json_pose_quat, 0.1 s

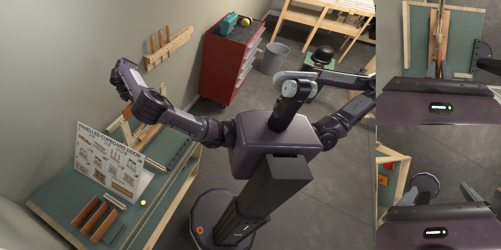R 430 -276 230, 0 0 -100, 0 -100 0, 110. L 352 603 324, 27 -16 -95, -51 -86 0, 13. Base. Camera -410 361 1050, 64 -4 -76, 0 -100 5
{"right": {"position": [0.430, -0.276, 0.230], "rotation": [0.000, 1.000, 0.000, -0.001], "gripper": 0.110}, "left": {"position": [0.352, 0.603, 0.324], "rotation": [0.042, 0.953, -0.260, 0.151], "gripper": 0.013}, "base": [0.000, 0.000, 0.000]}

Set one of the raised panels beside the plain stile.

{"left": {"position": [0.353, 0.602, 0.316], "gripper": 0.000}}
